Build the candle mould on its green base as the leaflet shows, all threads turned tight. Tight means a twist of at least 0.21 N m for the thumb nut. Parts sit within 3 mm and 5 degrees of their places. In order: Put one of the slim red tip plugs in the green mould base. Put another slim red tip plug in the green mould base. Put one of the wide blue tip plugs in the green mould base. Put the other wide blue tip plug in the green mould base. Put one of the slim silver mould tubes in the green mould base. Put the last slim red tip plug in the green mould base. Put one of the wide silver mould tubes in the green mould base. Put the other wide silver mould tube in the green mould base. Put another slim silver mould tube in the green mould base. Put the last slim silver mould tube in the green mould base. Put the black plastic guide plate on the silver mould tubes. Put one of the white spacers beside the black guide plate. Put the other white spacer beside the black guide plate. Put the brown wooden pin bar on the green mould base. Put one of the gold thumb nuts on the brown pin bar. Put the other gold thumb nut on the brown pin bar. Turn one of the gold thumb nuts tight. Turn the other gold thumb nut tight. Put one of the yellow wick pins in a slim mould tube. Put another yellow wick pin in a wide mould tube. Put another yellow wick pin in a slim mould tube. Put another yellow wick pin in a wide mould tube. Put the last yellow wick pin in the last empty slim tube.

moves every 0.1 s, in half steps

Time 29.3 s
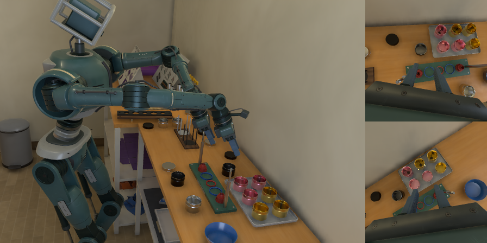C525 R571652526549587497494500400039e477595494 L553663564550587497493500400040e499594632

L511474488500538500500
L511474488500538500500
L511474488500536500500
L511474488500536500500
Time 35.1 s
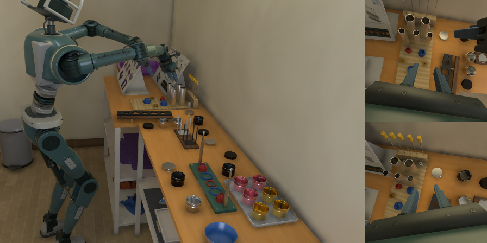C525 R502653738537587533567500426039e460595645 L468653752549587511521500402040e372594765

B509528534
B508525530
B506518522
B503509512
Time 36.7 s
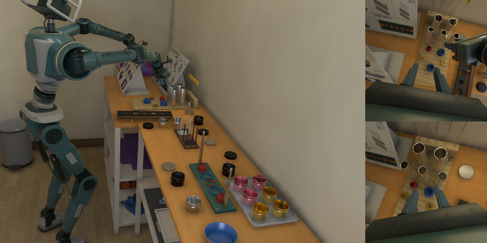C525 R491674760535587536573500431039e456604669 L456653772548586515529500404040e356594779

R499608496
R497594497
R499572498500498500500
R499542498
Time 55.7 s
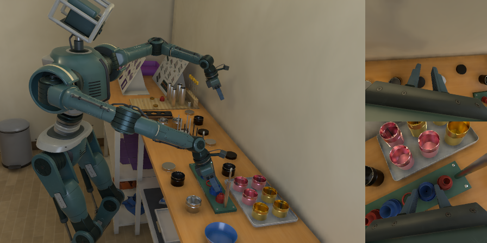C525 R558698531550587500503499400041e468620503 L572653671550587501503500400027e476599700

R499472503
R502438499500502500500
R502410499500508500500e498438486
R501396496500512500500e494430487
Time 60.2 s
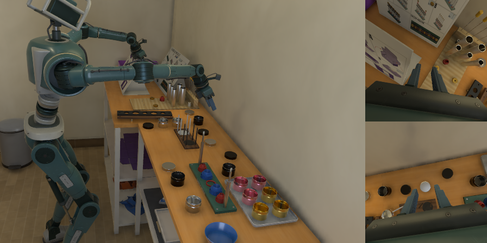C525 R553653640547587517534500406042e473598576 L449653796539587532564500423027e359598759

B492526548
B494521538
B497513524
B499505511
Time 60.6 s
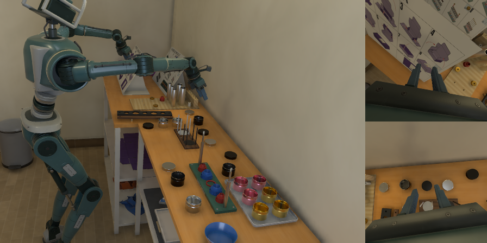C525 R545652667545587521543500410042e472598597 L425653811536587535571499430027e336599765

B500506513
B500514527
B500522541
B500526548
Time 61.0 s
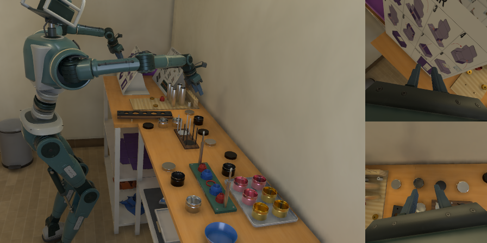C525 R538653690543587526552500414042e471598611 L405653823532587539577500437027e324598768

B500526546
B500520536
B500512522
B500505511
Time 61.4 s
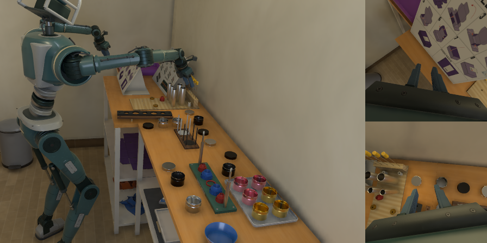C525 R527652714540587529560500420042e468598632 L382653833528587541583499444027e304599771

B502507515
B505515530
B507523544
B507527550
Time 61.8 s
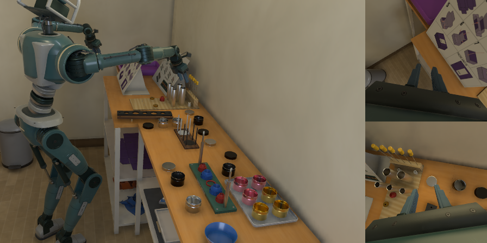C525 R516653739537587534568500426042e466598648 L360653843523587544588500453027e291598772

B506525545
B505518533
B503508517
hold
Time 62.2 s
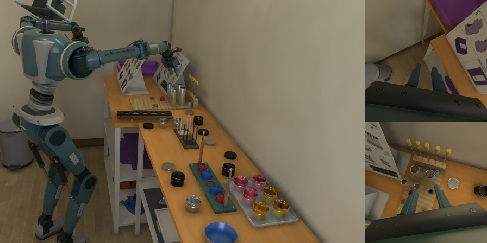C525 R504653759534587536573500432042e461598668 L339654849520587546592499461027e273599773

hold
hold
hold
hold
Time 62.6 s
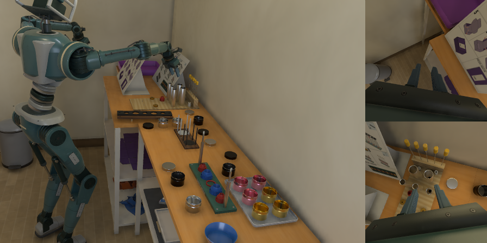C525 R505652758534587537573500432042e461598667 L340653849520587546592500461027e274598773

hold
hold
hold
R500536500
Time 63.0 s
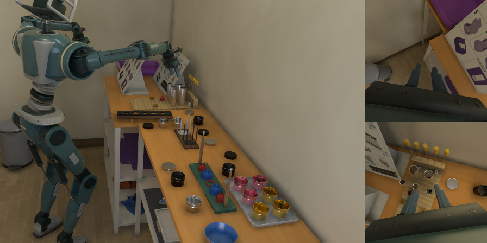C525 R505653758534586537573500432042e461598667 L340653849520587546592500461027e274598773

R500572500
R500584500
R499576503
R498546501
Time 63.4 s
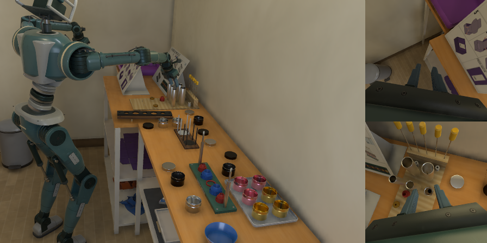C525 R505671758534587536573500432042e461606669 L340653849520587546592500461027e274598773

R500514500
hold
hold
R502518499
R501538497
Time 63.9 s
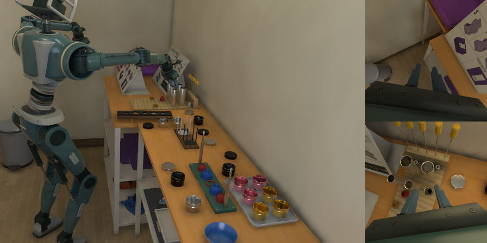C525 R505672758534587537573500432042e461608669 L340653849520587546592500461027e274598773

R501544497
R500538500
R500524500
hold
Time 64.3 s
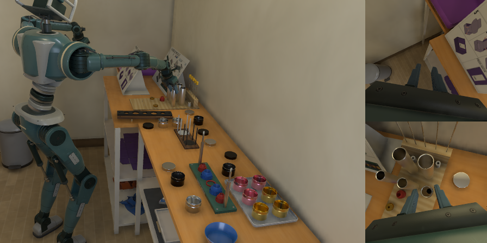C525 R505681758534587537573500432042e461613670 L340653849520587546592500461027e274598773

R500500500
R500498500500500500460
R500500500500500500460
R500500500500500500464
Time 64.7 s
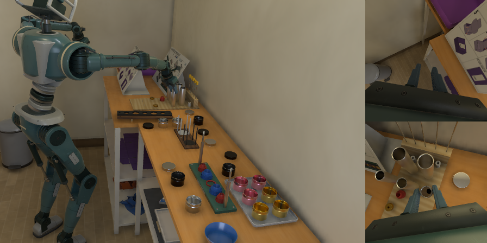C525 R505681758534587537573500432028e461613670 L340653849520587546592500461027e274598773

hold
R500494500 L501500497
R500468500 L511500484
R497438503 L522500465
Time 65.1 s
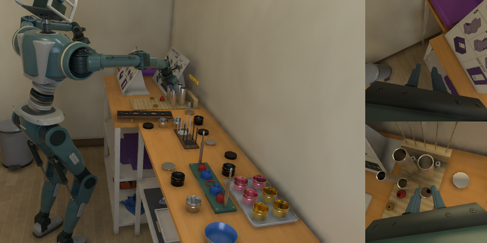C525 R505678758534587536573500432027e461611670 L341653847520587546592500461027e274598773

R480418509500496500500 L533498447
R460412513500494500500 L539498439
R434424524500490500500 L537500446
R414440533500486500500 L527500460
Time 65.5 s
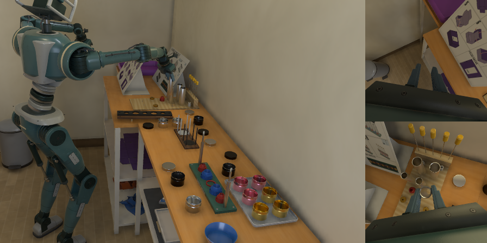C525 R496660761532587538576500436027e462601668 L349653835520587546592500461027e274598773

R406448535500486500500e487458511 L514500479
R406448533500486500500e484458514 L504500494500500500500
R406446533501486502500e482466516
R404446536501484502500e478468522
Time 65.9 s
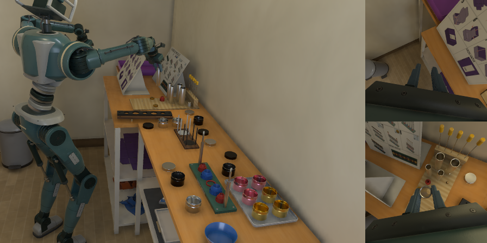C525 R475648768528587542583500444027e458592671 L351653832520587546592500461027e274598773

R406448535500484500500
R406446533500486500500 L500500500
R404446534500486500500
R408448533500486500500
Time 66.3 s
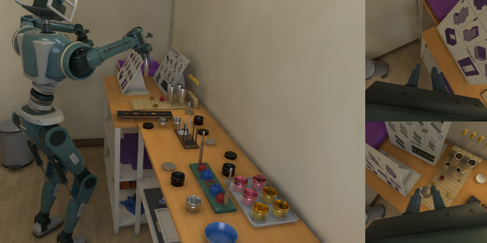C525 R454637775523587544589500454027e452586677 L351653832520587546592500461027e274598773

R419454529501488502500
R440464522501490502500
R466480513500494500500
hold
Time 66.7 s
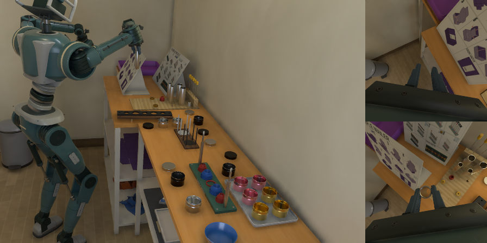C525 R440629780519587546592500461027e446582682 L351653832520587546592500461027e274598773

hold
hold
hold
hold
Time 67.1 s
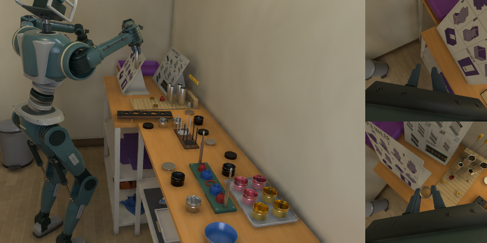C525 R440629780519587546592500461027e446582682 L351653832520587546592500461027e274598773

B499498495
B497493481
B495487467
B495485463
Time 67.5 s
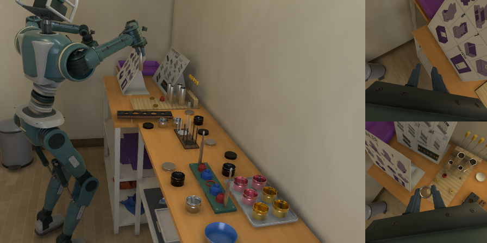C525 R451629769523587544589500455027e449582673 L365653828523587544589500454027e282598774

B496488472
B498494486
B498494485
B497489473
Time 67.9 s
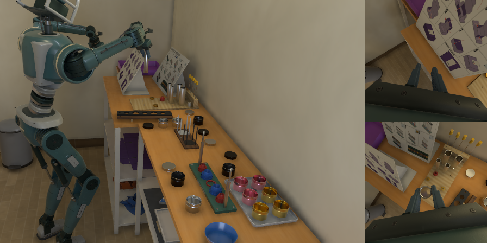C525 R459629760526587543586500449027e452582662 L378654823526587543586500449027e292598774

B496485464
B497487468
B498493483
B499495487
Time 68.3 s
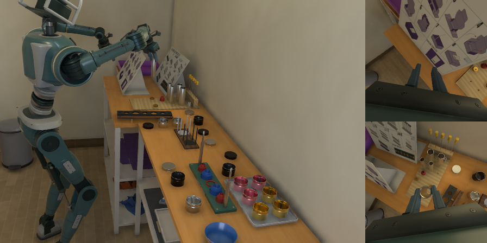C525 R471629745528587541582500443027e455582648 L394653815529587541582500442027e306598773

B499491477
B498485465
B498485466
B498491478
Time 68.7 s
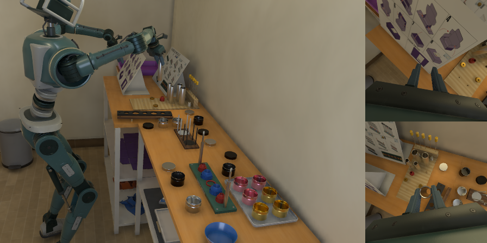C525 R483629727532587538576501435027e458582634 L414653804532587538576500435027e320598772

B499495487
B500492481
B500486468
B499484464
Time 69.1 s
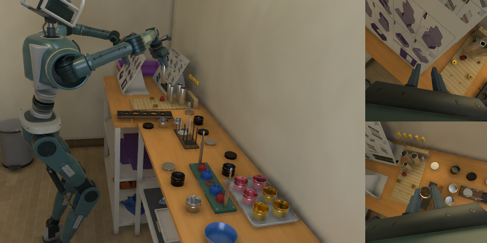C525 R491629715535587535571500430027e459582624 L427653796535587535571500429027e331598770

B499488473
B500494486
B500494485
L499502503 B501489472
